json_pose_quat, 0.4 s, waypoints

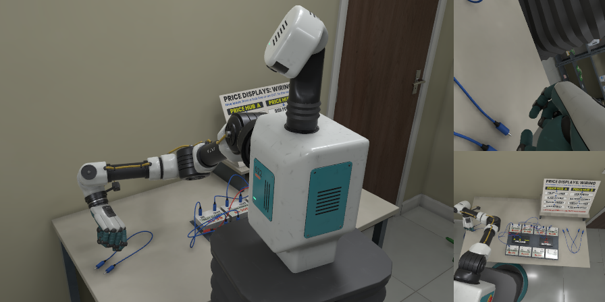R 339 -439 72, 28 21 -94, -59 80 0, 9, tips 18 30 107, 18 64 108, 7 43 74, -10 40 67, -21 39 59. Base. Camera 453 664 899, -37 -83 -42, -92 40 2
{"arm": {"position": [0.339, -0.439, 0.072], "rotation": [0.167, -0.307, 0.935, 0.056], "gripper": 0.009, "thumb": [0.018, 0.030, 0.107], "index": [0.018, 0.064, 0.108], "middle": [0.007, 0.043, 0.074], "ring": [-0.010, 0.040, 0.067], "little": [-0.021, 0.039, 0.059]}, "base": [0.000, 0.000, 0.000]}

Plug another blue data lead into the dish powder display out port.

{"arm": {"position": [0.341, -0.426, 0.007], "rotation": [0.322, -0.304, 0.890, 0.109], "thumb": [0.018, 0.029, 0.107], "index": [0.017, 0.064, 0.107], "ring": [-0.010, 0.040, 0.066], "little": [-0.020, 0.039, 0.059]}}
